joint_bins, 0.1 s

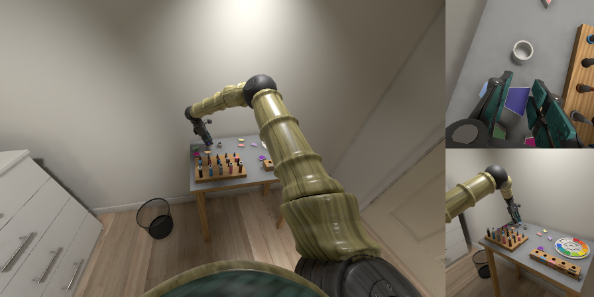R joints 110 20 36 66 -65 -76 -44, 923 -312 67, -11 -36 -93, -96 27 1, 34. Torso joints 606. Camera 128 -37 666, 71 -34 -62, -43 -90 0

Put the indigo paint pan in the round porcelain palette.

130 135 128 128 132 122 139 54 129
